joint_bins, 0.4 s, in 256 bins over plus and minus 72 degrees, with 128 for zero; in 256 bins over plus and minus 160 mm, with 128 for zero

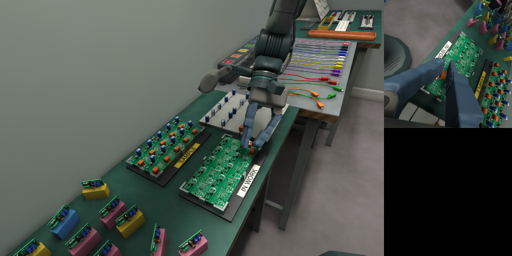R joints 3 59 110 63 46 -3, 473 140 65, -16 65 -74, 88 44 20, 9. Torso joints 316. Base. Camera 285 518 424, 57 -57 -59, -75 -65 -9

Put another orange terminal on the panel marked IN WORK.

131 139 126 145 146 140 0 128 128 128 128
